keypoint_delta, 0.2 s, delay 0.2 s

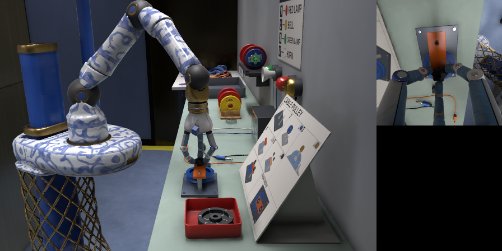R 22 407 1059, 0 100 0, -80 0 60, 33, tips 0 -24 146, 24 8 146, -21 11 145. Base. Camera 1345, -1 27 96, 100 3 0

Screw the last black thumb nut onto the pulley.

R503474511512501522485501479t500498500i500504501m498502500 B500500500
